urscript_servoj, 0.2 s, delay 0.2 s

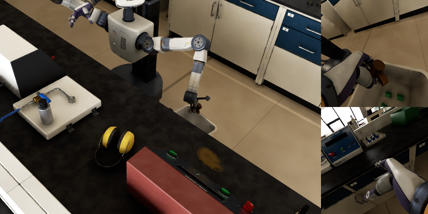R joints 128 44 -60 137 -94 100 -26, 368 -75 879, 51 69 -52, 79 -61 -3, 96, tips 15 -12 123, 21 106 124, 4 106 125, -13 107 122, -28 104 102. L joints 40 120 -93 106 -75 79 15, 40 610 411, -11 14 -98, 83 56 -1, 33, tips 11 -21 124, 22 -68 125, 4 -71 126, -14 -67 122, -28 -88 110. Torso joints 223. Camera 1430 1414 1939, -56 -44 -70, -66 75 6
servoj([2.2395, 0.7739, -1.0556, 2.3877, -1.6453, 1.7440, -0.4616]) # right
rq_move(0) # right
set_thumb([0.015, -0.012, 0.123]) # right
set_index([0.021, 0.106, 0.124]) # right
set_middle([0.004, 0.106, 0.125]) # right
set_ring([-0.013, 0.107, 0.122]) # right
set_little([-0.028, 0.104, 0.102]) # right
servoj([0.7046, 2.0992, -1.6151, 1.8422, -1.3010, 1.3788, 0.2583]) # left
rq_move(167) # left
set_thumb([0.011, -0.021, 0.124]) # left
set_index([0.022, -0.068, 0.125]) # left
set_middle([0.004, -0.071, 0.126]) # left
set_ring([-0.014, -0.067, 0.122]) # left
set_little([-0.028, -0.088, 0.110]) # left
set_torso([0.223])

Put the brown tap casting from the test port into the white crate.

servoj([2.2514, 0.7707, -1.0532, 2.3629, -1.6362, 1.7453, -0.4797]) # right
servoj([0.7037, 2.1180, -1.5985, 1.8516, -1.2962, 1.3954, 0.2534]) # left
rq_move(208) # left
set_thumb([0.011, -0.037, 0.121]) # left
set_index([0.021, -0.061, 0.123]) # left
set_middle([0.005, -0.065, 0.124]) # left
set_ring([-0.014, -0.066, 0.121]) # left
set_little([-0.028, -0.089, 0.109]) # left
set_torso([0.195])
